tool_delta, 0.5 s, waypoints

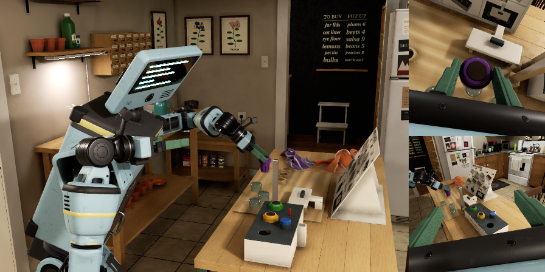R -94 286 1082, 77 7 63, 63 -15 -76, 110. L 231 517 1677, 74 67 -13, -18 1 -98, 48. Base. Camera 703, -1 24 97, 100 2 0

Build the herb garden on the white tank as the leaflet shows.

R499500501500500500500 L491695480480500517494 B500500500
